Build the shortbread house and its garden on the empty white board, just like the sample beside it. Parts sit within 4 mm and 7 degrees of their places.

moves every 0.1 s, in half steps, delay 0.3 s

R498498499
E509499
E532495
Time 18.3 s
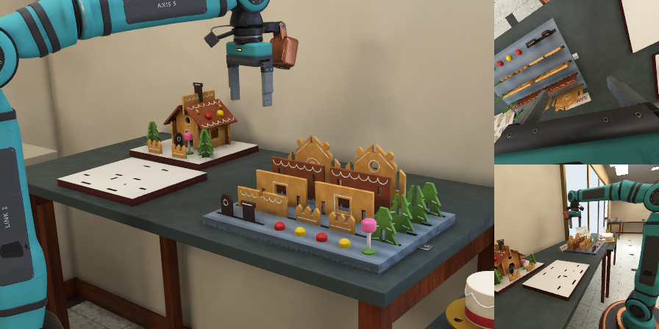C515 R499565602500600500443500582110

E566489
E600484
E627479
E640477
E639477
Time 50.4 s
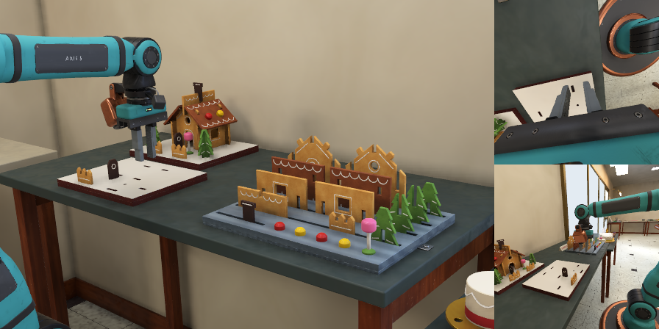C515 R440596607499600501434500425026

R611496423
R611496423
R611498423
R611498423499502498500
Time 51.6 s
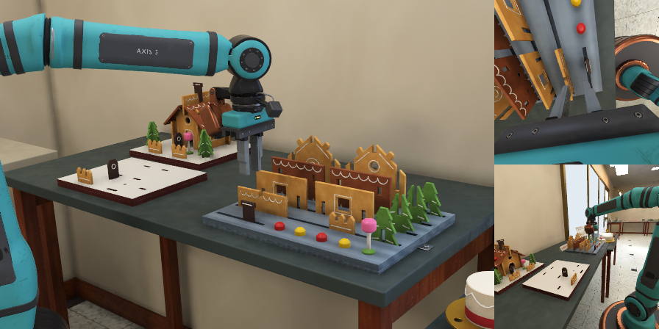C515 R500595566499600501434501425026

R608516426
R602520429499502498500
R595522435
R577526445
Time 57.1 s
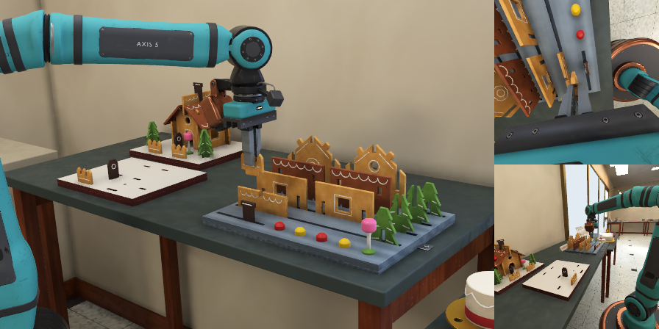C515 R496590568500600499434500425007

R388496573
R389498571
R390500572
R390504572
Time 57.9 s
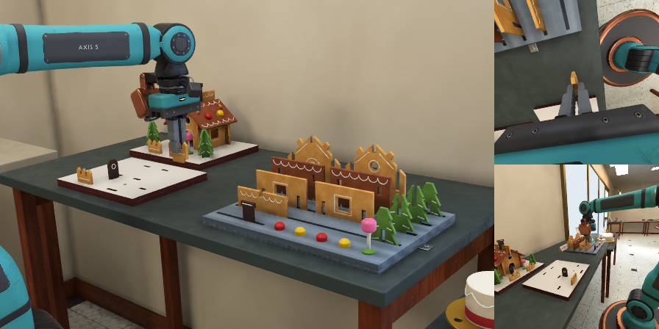C515 R456589594500600499434499425007

R392524570
R394530570
R397538567
R406546562
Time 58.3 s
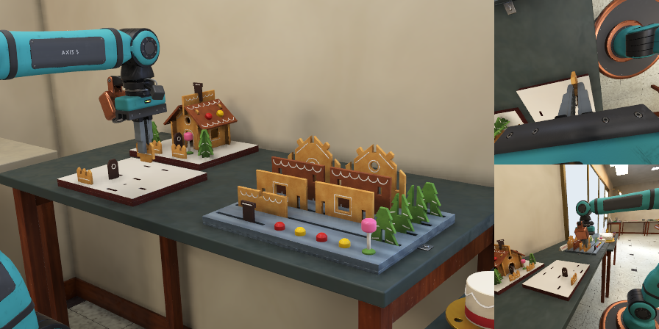C515 R436592607501600499435500424007

R425554548
R448558534
R472552519
R487540509
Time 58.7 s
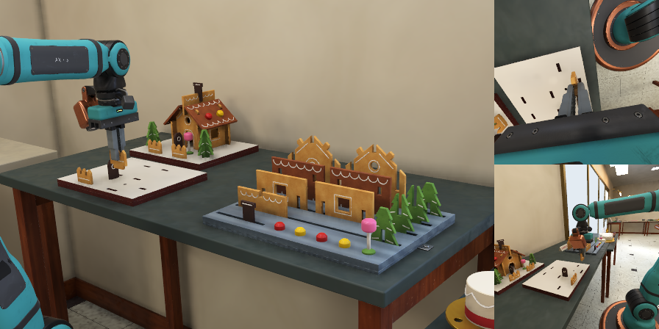C515 R418599619501600499435500424007

R496522501
hold
hold
hold
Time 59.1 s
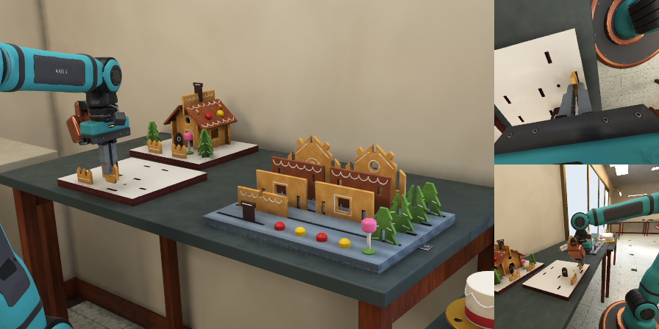C515 R413609622500600500435500424007

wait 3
R499500498
hold
hold
R499498498
hold
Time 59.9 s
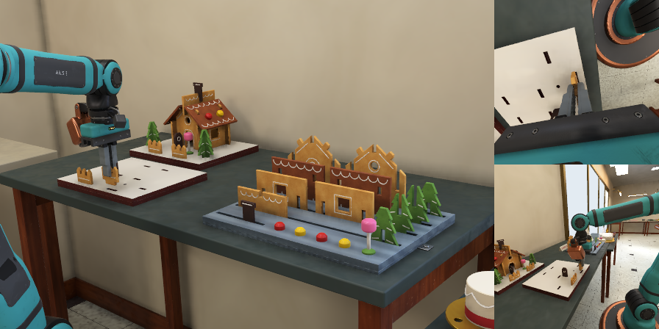C515 R413609622500600500435500424007

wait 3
R499498498
hold
hold
R499500498
R499504498
R499508498
R499510498
R499512498
R499512498
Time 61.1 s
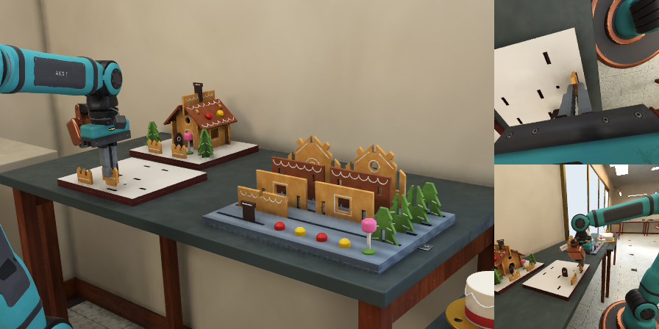C515 R413610622500600500435500424007

R499510498
R499510498
R499510498
R497512500
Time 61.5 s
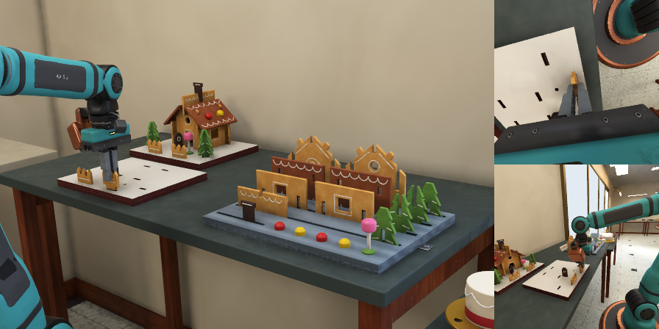C515 R413612622500600500435500424007

R497508500
hold
R500500500
hold
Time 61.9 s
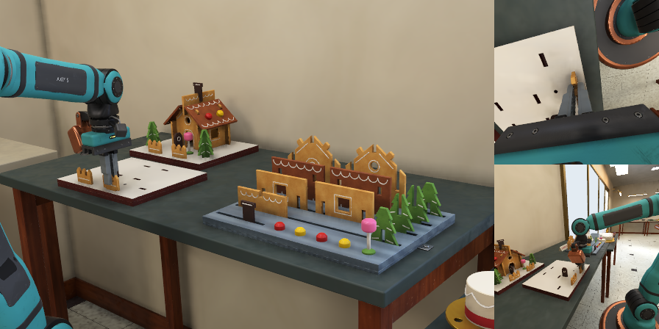C515 R413614622500600500435500424007

hold
R499500498
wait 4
R499500498498500501515
hold
hold
hold
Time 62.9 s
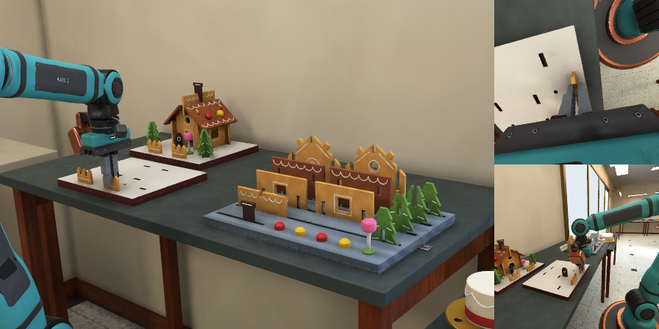C515 R413615622500600500435500424007

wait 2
R499482498
R499468498
R500454497
R503452495
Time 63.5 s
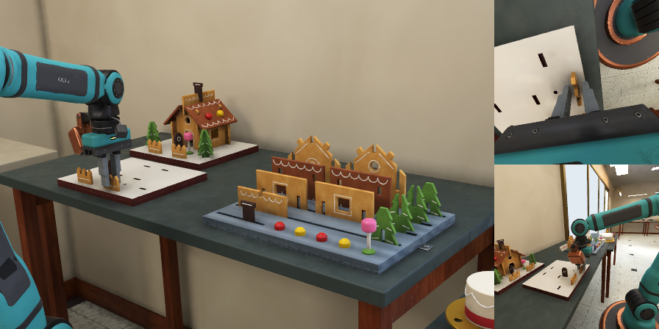C515 R413615622500600499435499424022

R517454486
R533458471
R555462453
R571464439502500499520
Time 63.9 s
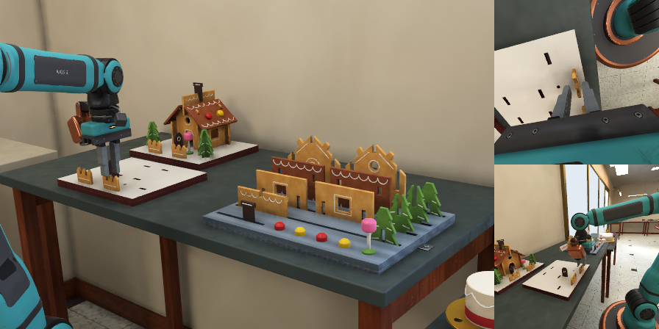C515 R413607622500600499435499424022

R585470427
R593472421
R596474418
R597478417
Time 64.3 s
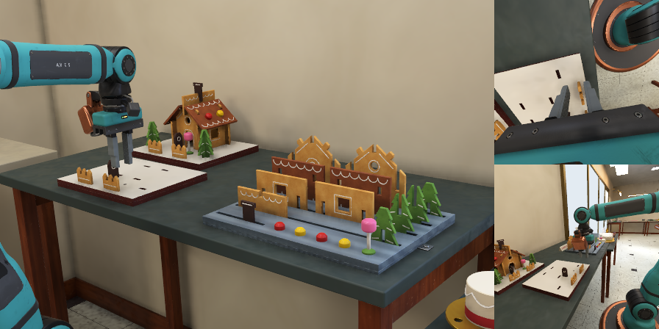C515 R424600613499600500435500424038

R600480417
R602484416
R602484416
R601486414497502497500
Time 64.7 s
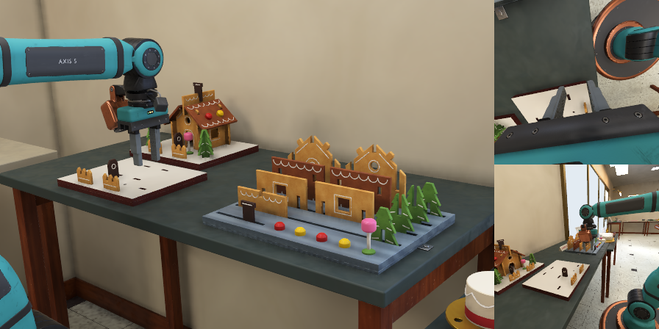C515 R441596598499600501435500424042

R601488414
R602488416
R601488415
R601490415
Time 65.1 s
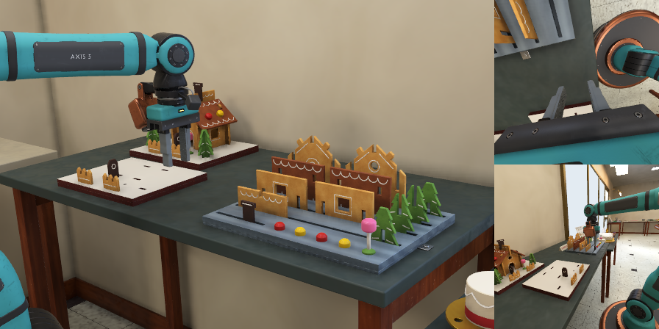C515 R460593583499600501435500424042

R601492415497502500500
R601494415
R601494415
R600494417
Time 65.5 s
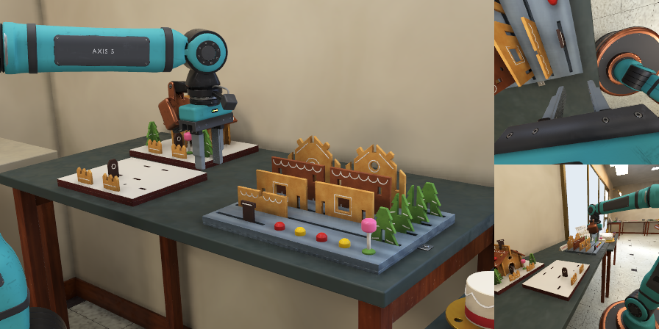C515 R478591568500600501434500425042

R600496417
R602498416
R600498414
R602500416
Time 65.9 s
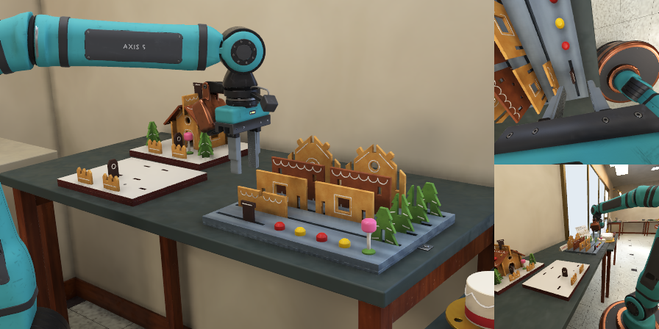C515 R497590553499600500434500425042

R600502417
R600504417499502498500
R600506417
R598508418
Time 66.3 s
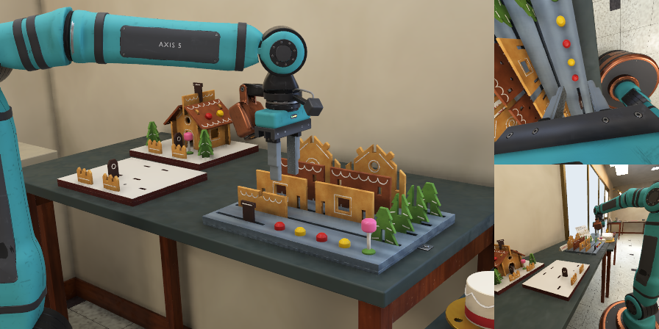C515 R515590538499600500434500425042

R595514423
R585518430
R570522443
R551524455
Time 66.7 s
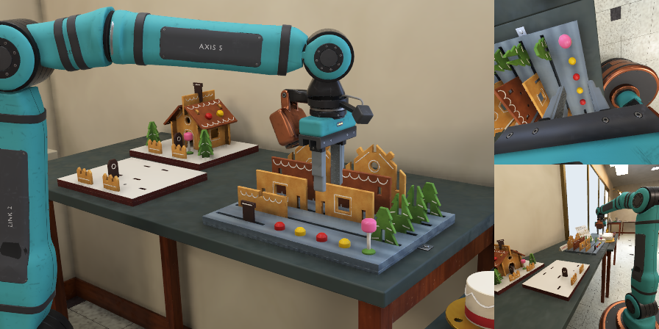C515 R534591522499600500433500426042

R528526475
R511526488
R501516499
hold
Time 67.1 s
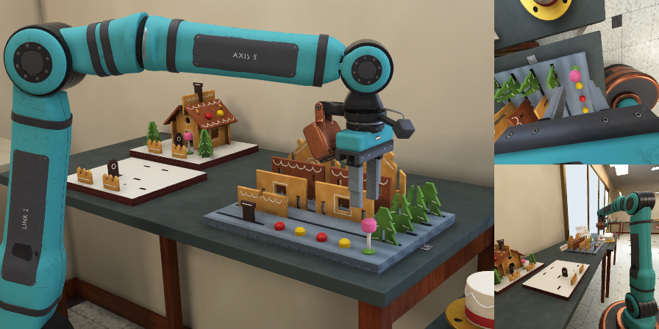C515 R547597512499600500433500426042

hold
R497498500
hold
hold
hold
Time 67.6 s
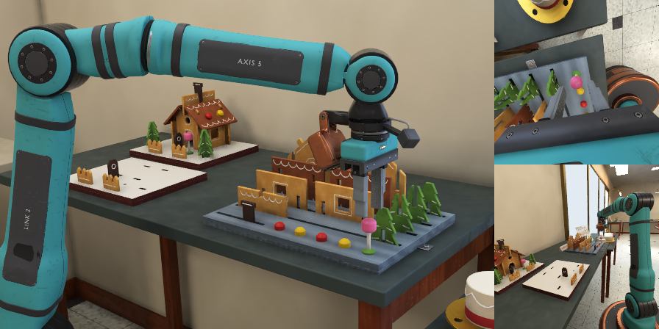C515 R547599511500600500433500426042

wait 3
R499506501
R499518501
R499532501
R497536500
R497530500
R496522501
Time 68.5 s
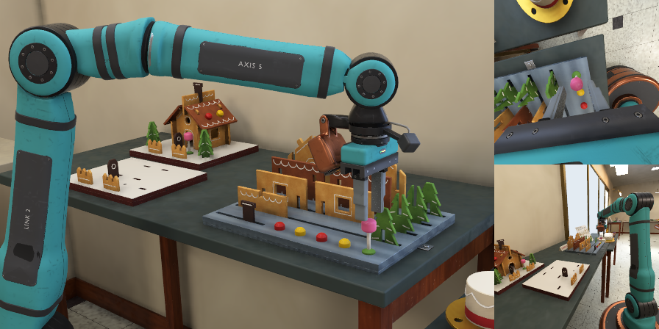C515 R548602512500600500433499426042

R499510501
hold
R497498500
R497498500501500499482
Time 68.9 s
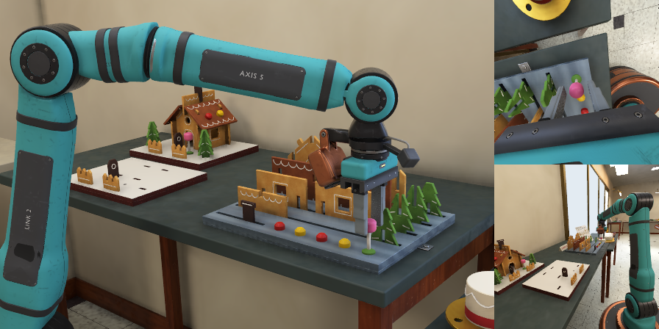C515 R548607512500600500433500426042

hold
hold
hold
hold
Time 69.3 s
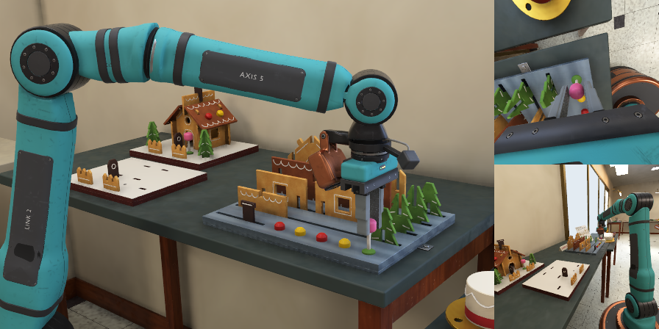C515 R548608511500600500433500426025

hold
hold
hold
R496496501
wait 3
R499484501
R497470503
R496456504
R491450505
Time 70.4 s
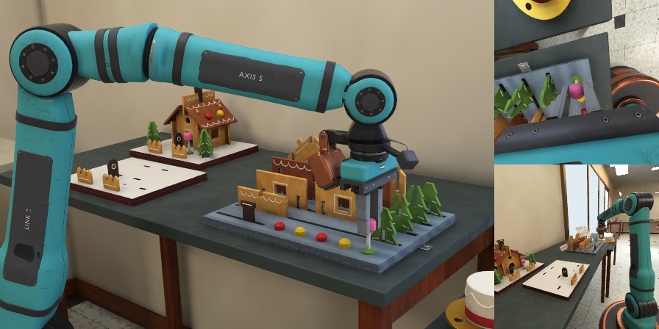C515 R547608512500600500433500426025

R479446516
R461442532
R441444553
R424448571
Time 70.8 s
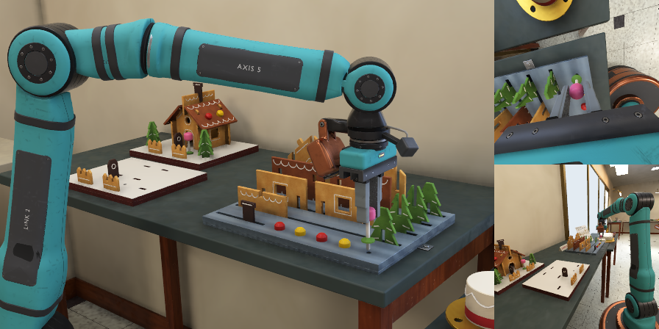C515 R547601512500600500433500426025

R412458582
R406466584
R403472587500498500500
R405478588
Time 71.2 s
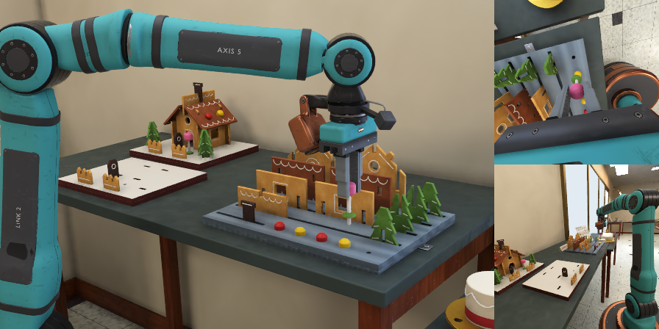C515 R538592520500600500433500426025

R403482590
R403486589
R403488589
R403490589
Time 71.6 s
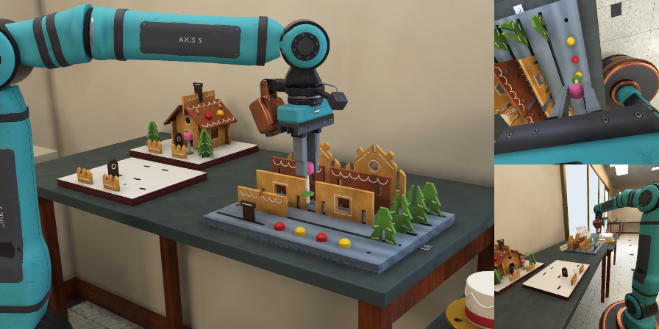C515 R521587536501600499434500425025

R403492589
R403494589
R403496589501498501500
R403498589
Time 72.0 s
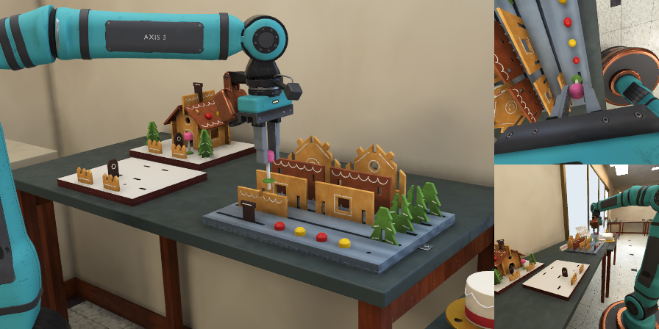C515 R504585553501600499434500425025

R402500589
R403502590
R403504590
R405504589
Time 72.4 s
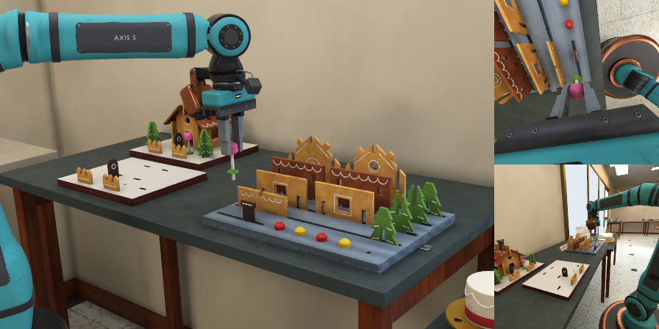C515 R486584569501600499434500425025

R405504589
R405506589
R403508590
R403510590501498502500
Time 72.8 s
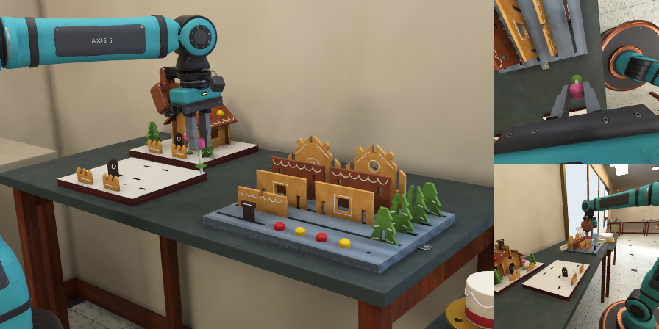C515 R469585585501600499434500425025

R403512590
R405514588
R404518588
R404520588
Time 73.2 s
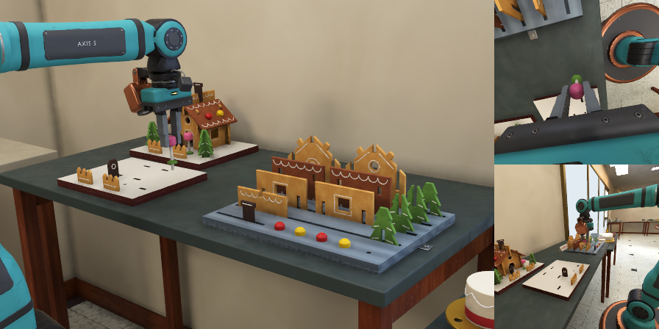C515 R451587602501600499434500425025

R410524585
R416528577
R431532564
R445534550
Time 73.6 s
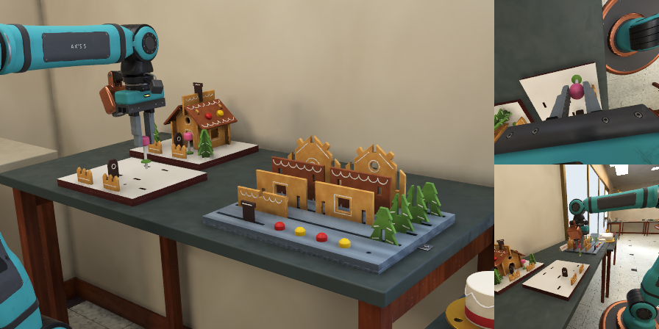C515 R432591620501600499435500424025

R468532530
R483528514
R495518504
hold
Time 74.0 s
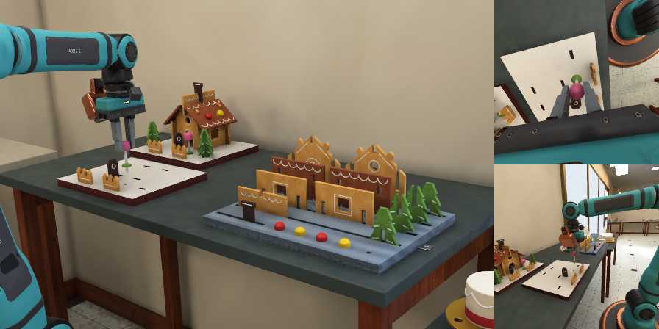C515 R421596630501600499435500424025

hold
hold
hold
hold
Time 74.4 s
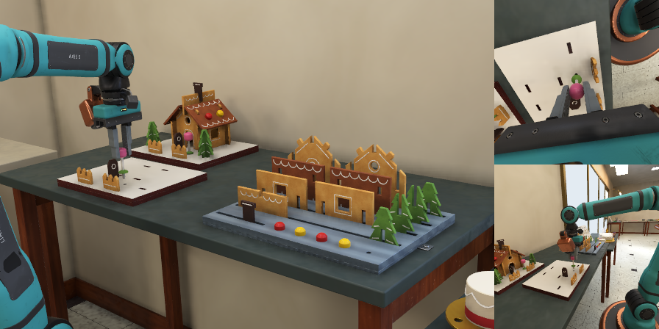C515 R419600632500600499435500424025

hold
hold
R500498497
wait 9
R499502498
R499506498503500500500
R499510498
R499510498
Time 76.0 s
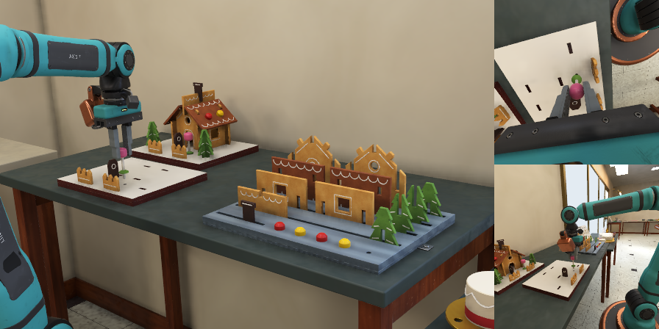C515 R419600632500600500435500424025

R499510498
R499510498
R499510498
R499510498
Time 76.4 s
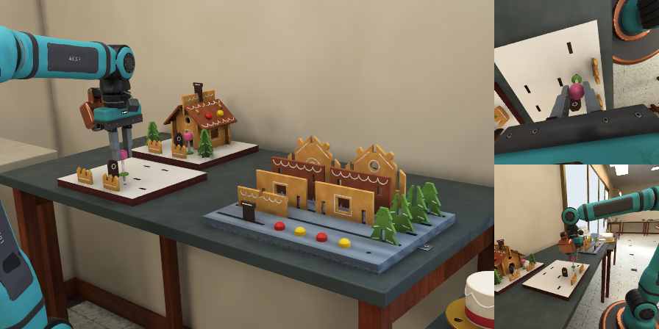C515 R419602632500600501435500424025

R499510498
R499510498
R499510498
R499510498
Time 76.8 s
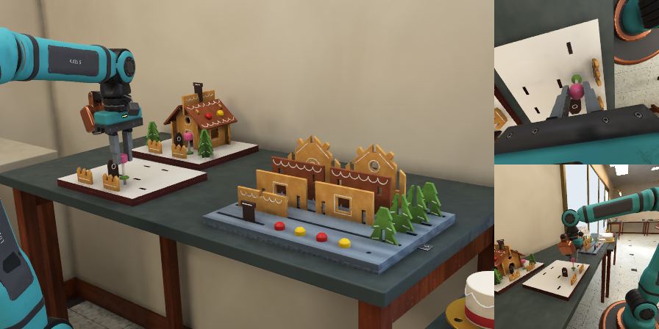C515 R419604632500600501435500424025

R499510498
R499510498
hold
R499502498
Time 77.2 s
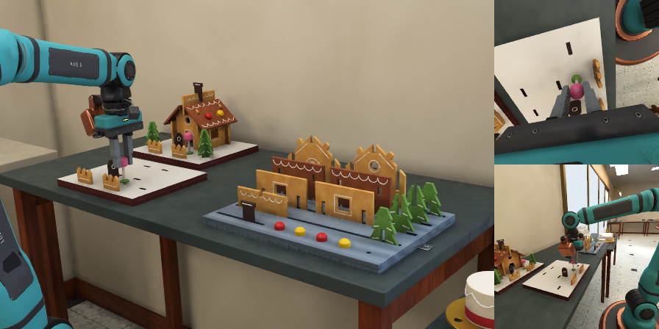C515 R419606632500600501435500424025

R499498498
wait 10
R499498498500500500513
hold
hold
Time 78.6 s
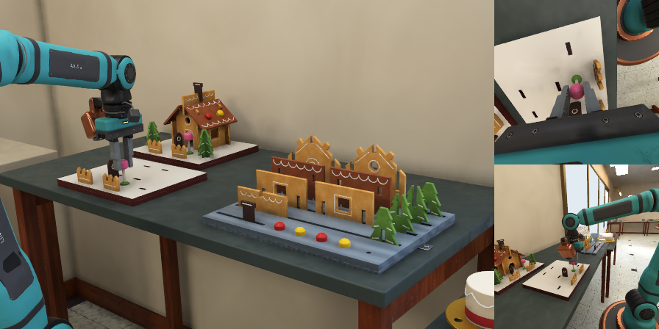C515 R419608632500600501435500424025

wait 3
R499482498
R499468498
R500454497
R508454494
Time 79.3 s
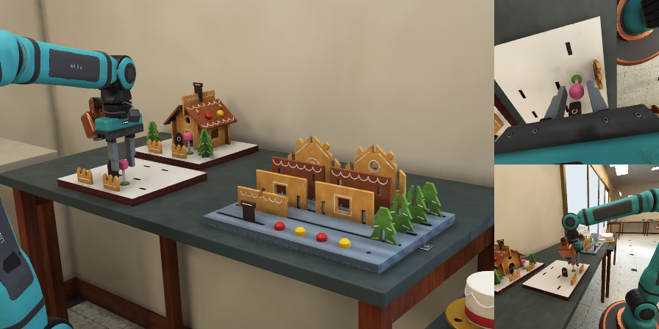C515 R419608632500600501435500424038

R523456483
R541460471500500500488
R564464455
R581468444
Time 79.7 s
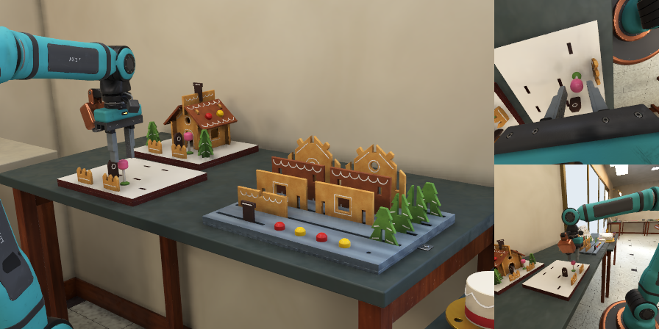C515 R420601632500600501435500424038

R596470434
R603474430
R607478428
R608482426
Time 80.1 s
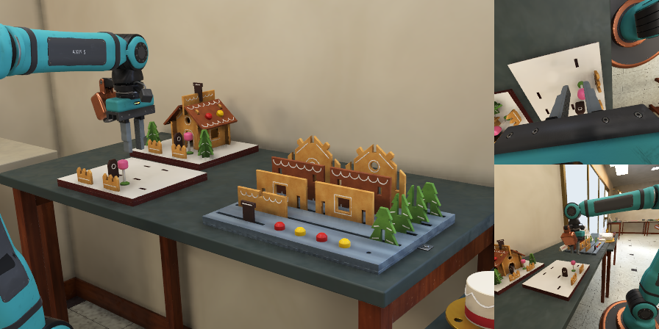C515 R430595625499600501435500424026

R608482426
R608484426499502498500
R608488426
R609490425
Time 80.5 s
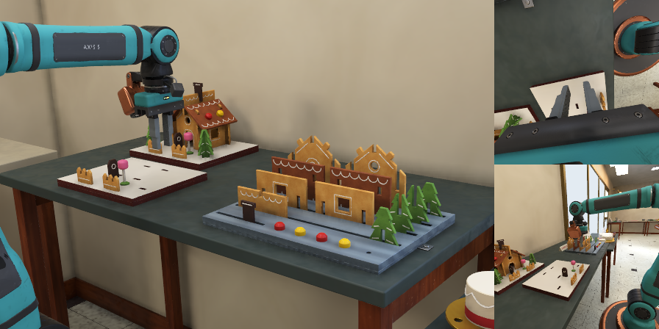C515 R449591612499600501435500424026

R609490424
R610490426
R609492427
R609494427
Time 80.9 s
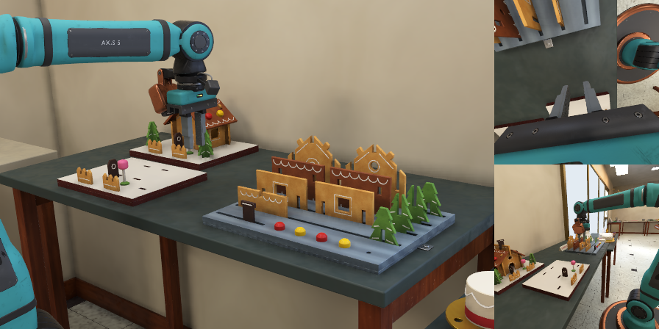C515 R469588599499600502434500425026

R609494427
R610494426
R610496426
R610498426497502497500
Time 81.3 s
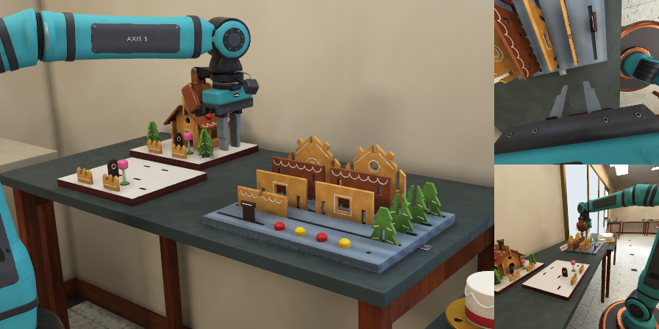C515 R489587586499600502434500425026

R609500427
R609500427
R609502428
R609502427
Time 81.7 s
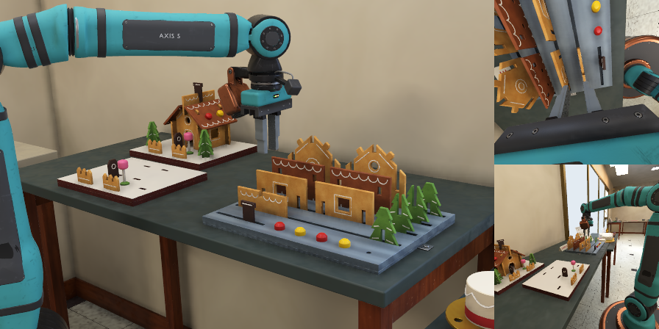C515 R509586572499600501434500425026

R608504429
R608506429
R608508429
R605512429497502500500
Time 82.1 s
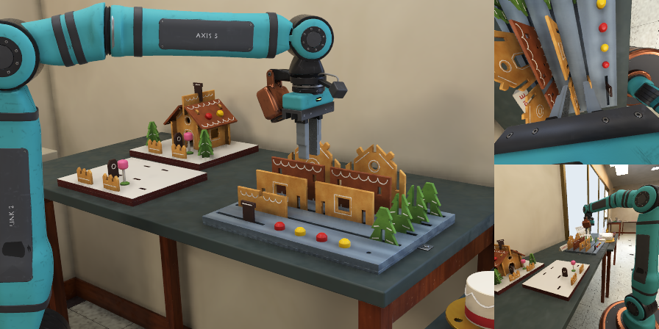C515 R529586559499600501434500425026

R601514433
R590518439
R574524450
R554526462
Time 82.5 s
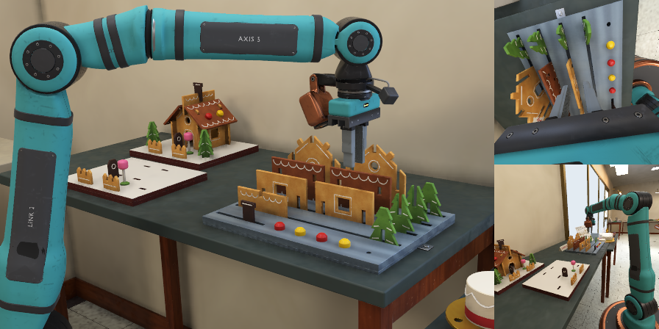C515 R550588546499600501433500425026

R531528478
R515524489
R501516499
hold
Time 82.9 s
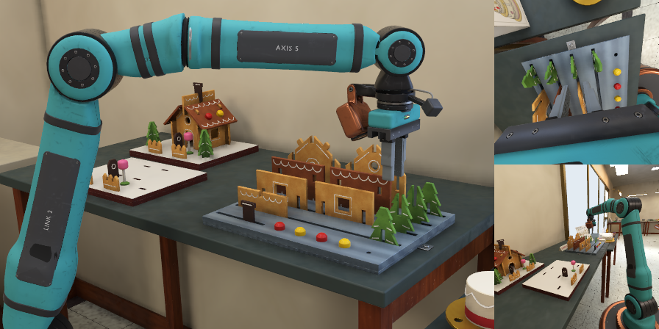C515 R564593536499600500433499426026

hold
hold
hold
hold
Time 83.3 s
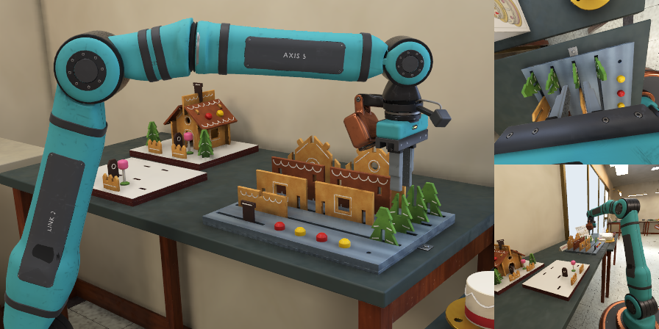C515 R567597535499600500433499426026

hold
R497496503
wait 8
R497508500
R497520500501498499500
R497532500
R497536500
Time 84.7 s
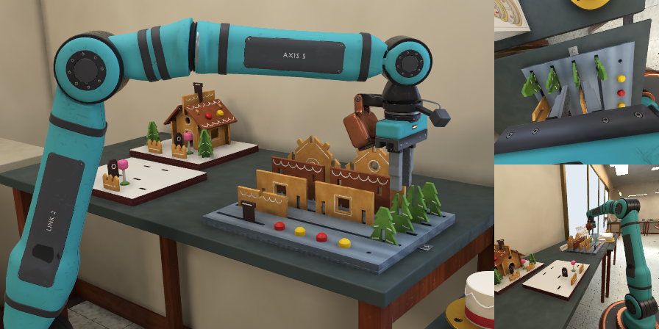C515 R567596535499600500433499426026

R497532500
R497524500
R497512500
hold
